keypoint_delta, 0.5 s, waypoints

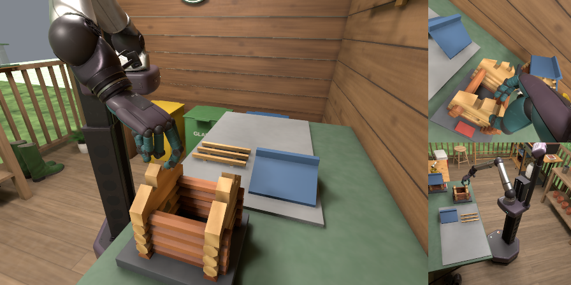R -107 226 376, 0 100 2, 95 0 -31, 35, tips 15 22 124, 24 71 126, 7 72 125, -10 40 65, -21 39 59. Base. Camera 438, 1 45 89, 100 -2 0

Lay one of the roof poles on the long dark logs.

R536466592507500504494500495t500500500i500500499m500500500r500500501l500500500 B500500500
